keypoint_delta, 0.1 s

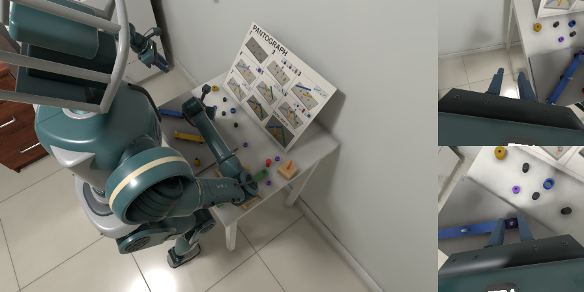R -88 882 650, 10 87 49, 98 -1 -18, 27. L -253 814 860, 49 86 10, 18 1 -98, 31. Base. Camera 928, -3 87 50, 100 4 0

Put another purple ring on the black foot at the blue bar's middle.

R502485498 L512501492498500496501500496 B500500500
